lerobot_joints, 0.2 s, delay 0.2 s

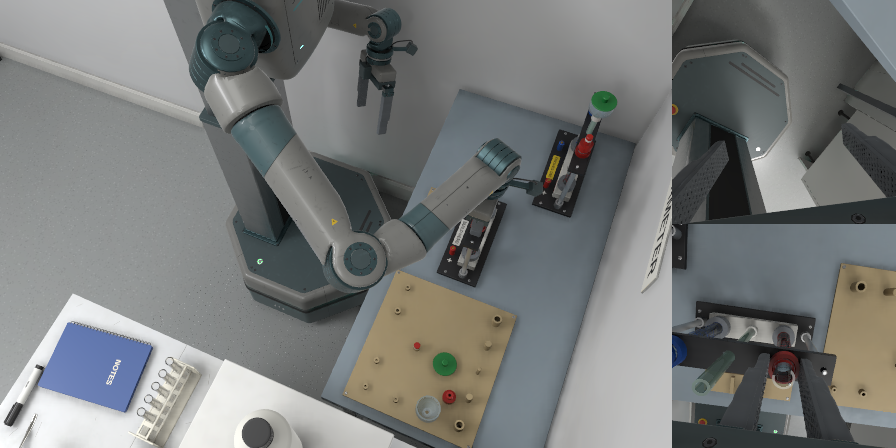R joints 64 33 -79 102 68 -90 66, 578 -151 972, 0 0 -100, 0 -100 0, 33. L joints -34 5 -8 138 -158 98 -121, 200 116 837, 3 -39 -92, 71 -64 29, 128. Torso joints 883. Base. Camera 635 -850 2309, -24 38 -89, 91 41 -6
{"right_j1.pos": 64.4, "right_j2.pos": 33.2, "right_j3.pos": -79.4, "right_j4.pos": 101.7, "right_j5.pos": 68.2, "right_j6.pos": -90.4, "right_j7.pos": 66.3, "right_grip.pos": 25, "left_j1.pos": -33.8, "left_j2.pos": 4.8, "left_j3.pos": -8.1, "left_j4.pos": 138.2, "left_j5.pos": -158.3, "left_j6.pos": 97.7, "left_j7.pos": -121.1, "left_grip.pos": 100, "t1.pos": 883.4, "forward.pos": 0.0, "left.pos": 0.0, "turn_left.pos": 0.0}

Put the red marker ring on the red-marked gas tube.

{"right_j1.pos": 64.4, "right_j2.pos": 33.2, "right_j3.pos": -79.4, "right_j4.pos": 101.6, "right_j5.pos": 68.3, "right_j6.pos": -90.4, "right_j7.pos": 66.2, "right_grip.pos": 39, "left_j1.pos": -33.7, "left_j2.pos": 4.8, "left_j3.pos": -8.1, "left_j4.pos": 138.2, "left_j5.pos": -158.3, "left_j6.pos": 97.7, "left_j7.pos": -121.1, "left_grip.pos": 100, "t1.pos": 883.3, "forward.pos": 0.0, "left.pos": -0.1, "turn_left.pos": 0.0}
